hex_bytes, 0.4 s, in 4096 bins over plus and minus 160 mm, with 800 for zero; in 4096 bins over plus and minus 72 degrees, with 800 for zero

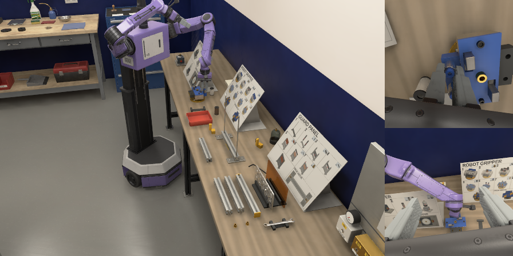R -49 579 2099, 79 57 23, 28 0 -96, 94. L 71 1055 2140, 0 100 0, -99 0 14, 17. Base. Camera 1138, -1 54 84, 100 2 0

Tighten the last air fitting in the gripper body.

8008008008008008000008197C08018057FAD93FF8800800800
